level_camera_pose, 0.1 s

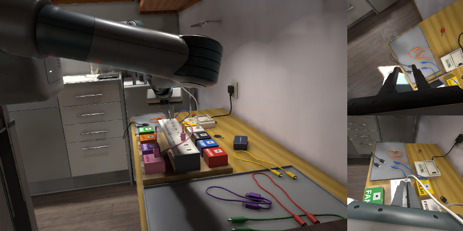R -34 297 1090, 7 70 71, 100 -2 -8, 11. L -179 187 1343, -1 100 0, 98 1 -18, 46. Base. Camera 400, -2 26 96, 100 6 0
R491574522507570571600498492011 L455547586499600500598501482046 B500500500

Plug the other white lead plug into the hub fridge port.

R492576523507570571600499492000
